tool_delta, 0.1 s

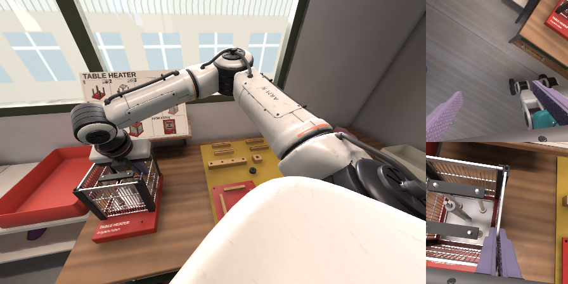R -240 372 330, -7 92 38, 98 0 18, 4. L -448 116 -149, 0 100 0, 63 0 78, 128. Base. Head -51 37. Camera 589, 0 60 80, 100 0 0

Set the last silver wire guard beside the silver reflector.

R500500500500500500510 L500500500 E500500
